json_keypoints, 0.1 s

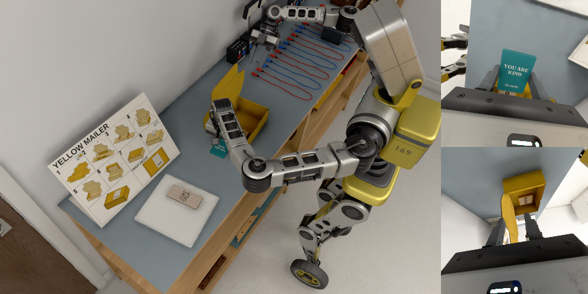R 568 -138 213, -1 66 -75, -100 -2 0, 40. L 492 252 122, 0 0 -100, 100 8 0, 59. Base. Camera 70 925 1184, 32 -50 -80, -85 -53 0
{"right": {"points": [569.3, -216.7, 303.6, 597.8, -136.9, 213.5, 537.4, -138.2, 213.5]}, "left": {"points": [491.5, 251.4, 241.9, 531.3, 255.1, 122.0, 452.1, 248.9, 121.8]}, "base": [0.0, 0.0, 0.000]}

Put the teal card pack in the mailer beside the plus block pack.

{"right": {"points": [569.2, -216.8, 303.6, 597.8, -136.9, 213.5, 537.4, -138.3, 213.5]}, "left": {"points": [495.7, 199.7, 241.9, 533.7, 202.9, 122.0, 458.3, 197.7, 121.8]}, "base": [0.1, 0.0, 0.000]}
